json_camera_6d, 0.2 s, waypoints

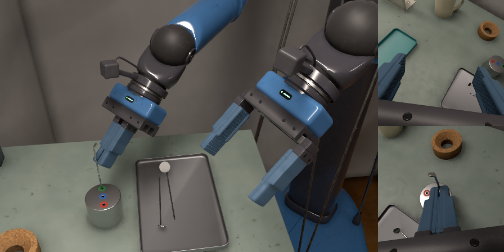R -143 55 710, -52 86 -3, -74 -43 52, 1. L 59 53 530, -65 75 9, -52 -54 66, 94. Camera 1453, 0 -78 -63
{"right": {"position": [-0.143, 0.055, 0.710], "rotation": [-0.427, -0.292, -0.855, -0.742, -0.427, 0.517], "gripper": 0.001}, "left": {"position": [0.059, 0.053, 0.530], "rotation": [-0.549, -0.385, -0.742, -0.520, -0.538, 0.664], "gripper": 0.094}}

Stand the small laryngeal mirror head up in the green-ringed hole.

{"right": {"position": [-0.143, 0.059, 0.714], "rotation": [-0.427, -0.292, -0.856, -0.742, -0.427, 0.516], "gripper": 0.000}, "left": {"position": [0.059, 0.053, 0.530], "rotation": [-0.548, -0.385, -0.742, -0.520, -0.538, 0.664], "gripper": 0.094}}
